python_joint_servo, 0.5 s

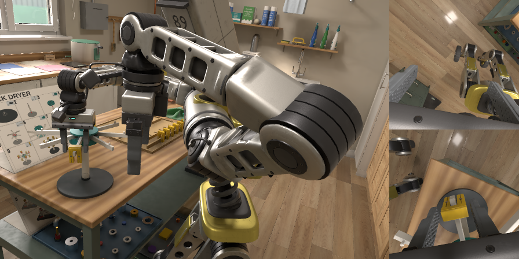R joints 97 21 -87 95 -83 95 -23, 431 -40 217, 0 0 -100, 99 13 0, 48. L joints 26 124 21 131 -34 100 -135, 199 276 387, 0 0 -100, 0 -100 0, 110. Torso joints 411. Base. Camera 141 748 631, -8 -93 -37, -99 4 11
right.servo_j([1.690, 0.365, -1.522, 1.651, -1.455, 1.656, -0.405])
right.gripper.move(0.048)
left.servo_j([0.453, 2.160, 0.361, 2.283, -0.588, 1.754, -2.361])
left.gripper.move(0.110)
torso.move(0.411)
base.move(0.000, 0.000, 0.000)

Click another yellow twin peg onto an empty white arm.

right.servo_j([1.768, 0.468, -1.456, 1.726, -1.364, 1.745, -0.365])
right.gripper.move(0.052)
left.servo_j([0.451, 2.163, 0.363, 2.283, -0.586, 1.753, -2.361])
